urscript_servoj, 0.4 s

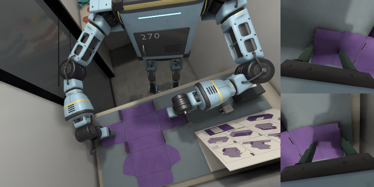R joints 81 37 -86 61 84 -77 6, 560 -321 30, -2 5 -100, 31 -95 -6, 74. L joints 73 26 -84 97 67 -84 89, 423 80 30, 1 -6 -100, 32 -95 6, 74. Torso joints 512. Base. Camera 601 33 798, -37 -20 -91, -7 98 -19
servoj([1.4114, 0.6482, -1.4947, 1.0688, 1.4620, -1.3459, 0.1040]) # right
rq_move(84) # right
servoj([1.2781, 0.4530, -1.4638, 1.6956, 1.1720, -1.4720, 1.5523]) # left
rq_move(84) # left
set_torso([0.512])
set_base([0.000, 0.000, 0.0000])

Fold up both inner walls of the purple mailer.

servoj([1.4318, 0.6671, -1.4499, 1.0909, 1.5235, -1.3984, 0.0909]) # right
rq_move(88) # right
servoj([1.2929, 0.4779, -1.4140, 1.7452, 1.1987, -1.4591, 1.5566]) # left
rq_move(94) # left
set_base([0.000, 0.000, 0.0001])
